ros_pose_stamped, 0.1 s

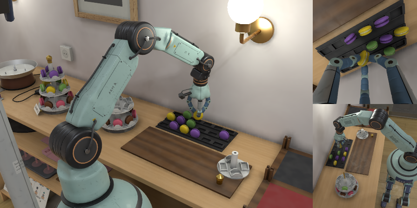R -104 -608 956, 7 -12 -99, 56 -82 14, 22, tips 0 -20 146, 16 9 147, -17 9 146. Base. Camera -681 469 1656, 53 -70 -48, -80 -59 -1
pose: {position: {x: -0.1036, y: -0.6078, z: 0.9562}, orientation: {x: 0.953, y: 0.294, z: 0.017, w: 0.067}}
gripper: {position: 0.0222}
thumb: {thumb_x: 0.0000, thumb_y: -0.0203, thumb_z: 0.1465}
index: {index_x: 0.0156, index_y: 0.0092, index_z: 0.1466}
middle: {middle_x: -0.0165, middle_y: 0.0091, middle_z: 0.1464}
base: {forward: 0.0000, left: 0.0000, turn_left: 0.000}

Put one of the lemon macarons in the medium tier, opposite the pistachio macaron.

pose: {position: {x: -0.0629, y: -0.5865, z: 0.9682}, orientation: {x: 0.926, y: 0.372, z: 0.023, w: 0.061}}
gripper: {position: 0.0072}
thumb: {thumb_x: 0.0000, thumb_y: -0.0171, thumb_z: 0.1452}
index: {index_x: 0.0112, index_y: 0.0059, index_z: 0.1450}
middle: {middle_x: -0.0127, middle_y: 0.0067, middle_z: 0.1442}
